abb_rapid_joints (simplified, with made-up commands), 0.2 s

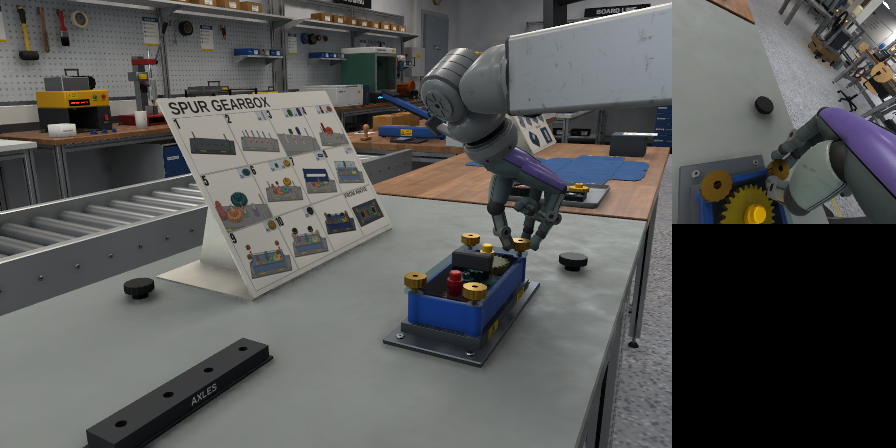R joints 3 85 216 -35 -97 110, 716 -146 925, 1 0 -100, -39 -92 -1, 17, tips 16 31 122, 24 62 123, 6 63 122, -8 29 65, -17 31 57. Torso joints 692. Base. Camera 304 483 1137, 77 -59 -25, -62 -79 -2
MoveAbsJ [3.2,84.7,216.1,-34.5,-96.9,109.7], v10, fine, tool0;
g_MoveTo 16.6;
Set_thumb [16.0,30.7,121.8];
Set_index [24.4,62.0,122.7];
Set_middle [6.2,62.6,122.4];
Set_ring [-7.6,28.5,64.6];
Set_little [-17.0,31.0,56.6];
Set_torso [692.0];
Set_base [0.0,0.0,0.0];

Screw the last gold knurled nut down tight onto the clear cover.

MoveAbsJ [5.0,85.0,264.1,-27.1,-110.5,130.9], v1000, fine, tool0;
g_MoveTo 2.0;
Set_thumb [16.2,44.6,116.8];
Set_index [21.9,54.4,120.7];
Set_middle [6.0,56.5,119.9];
Set_ring [-7.7,28.6,63.7];
Set_little [-16.4,30.8,57.7];
